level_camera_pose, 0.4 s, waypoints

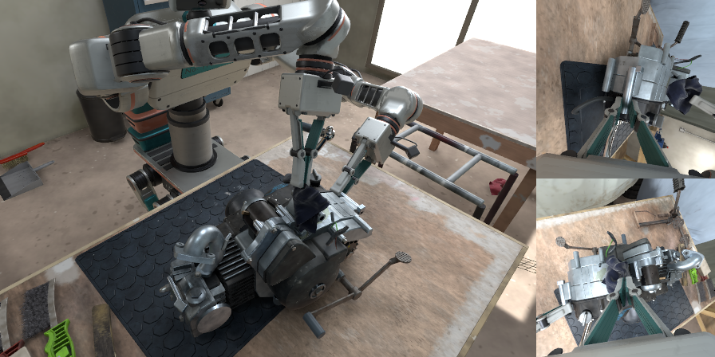R 71 406 491, -7 89 -45, -80 -32 -51, 2. L 183 539 609, -59 52 -62, -44 -85 -30, 17. Camera 654, 2 64 77, 100 -3 0
R518602373493589455420468449002 L546635402441552438456415470017

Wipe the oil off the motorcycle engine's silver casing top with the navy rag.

R523602366493589455420468449000 L546635403441552438455415472000
